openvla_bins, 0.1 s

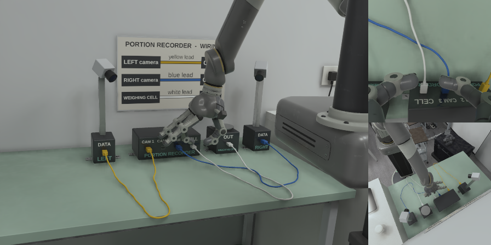R 46 70 1171, -22 92 31, -91 -8 -42, 32, tips 0 -30 159, 30 124 157, 0 25 161, -30 123 159. Camera 1225, 4 -97 -25

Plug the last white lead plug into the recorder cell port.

132 121 115 128 128 128 106 128 126 130 128 128 128 128 129 129 128 128 128
